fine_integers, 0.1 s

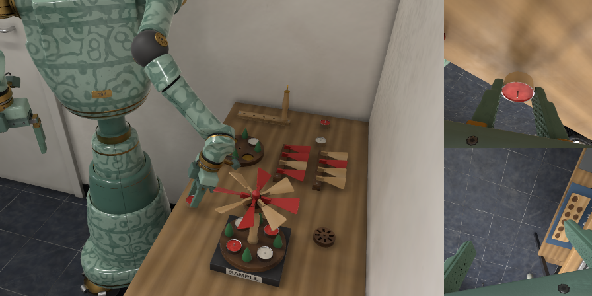R 469 -179 1100, 0 0 -100, 0 100 0, 110. L 445 227 846, -1 -38 -93, 100 -4 1, 37. Base. Camera 1282 119 1631, -79 18 -59, 22 97 0
46935,-17940,109964,2,-31398,2,11000,44499,22652,84596,20563,19639,-3943,3665,0,0,0

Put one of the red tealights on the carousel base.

46890,-17933,109982,2,-31407,1,11000,42027,25626,87091,20520,19685,-3946,3394,0,-1,1
